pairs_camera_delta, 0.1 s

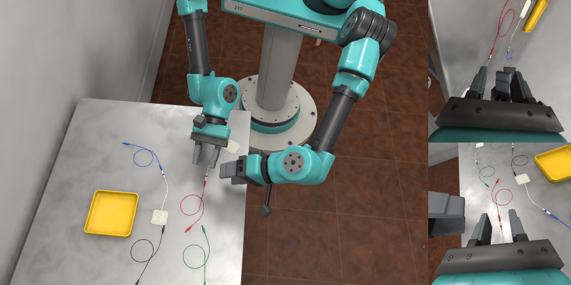R -25 51 1004, -22 97 -4, -97 -22 14, 35. L 42 81 976, -83 15 54, -55 -36 -75, 46. Camera 940, 0 -54 -84

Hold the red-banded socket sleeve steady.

R: position x=+1 y=+9 z=+9 grip=-7
